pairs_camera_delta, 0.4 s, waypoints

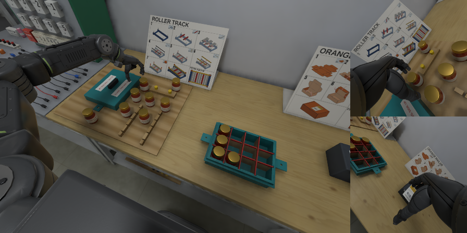R 507 177 295, 0 61 79, 14 -78 61, 81, tips 13 -10 103, 18 89 104, 3 90 105, -11 90 102, -24 88 86. L -182 -188 713, 1 62 78, -69 57 -44, 59, tips 12 -3 105, 20 -75 105, 5 -75 105, -8 -34 55, -18 -33 50. Base. Head 23 52. Camera 585, 0 -61 -79

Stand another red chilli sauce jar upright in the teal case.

R: position x=+0 y=+0 z=+0 rotation rx=+0.2 ry=+0.1 rz=+0.0 | L: position x=+19 y=-16 z=+61 rotation rx=+0.4 ry=-3.8 rz=-4.0 grip=-1 thumb thumb_x=+0 thumb_y=+0 thumb_z=+0 index index_x=+1 index_y=+1 index_z=+0 middle middle_x=+0 middle_y=+1 middle_z=+0 ring ring_x=+0 ring_y=+0 ring_z=-1 little little_x=+0 little_y=+0 little_z=+0 | base forward=+0 left=+0 turn_left=+0.0 | head pan=+0.2 tilt=+0.0
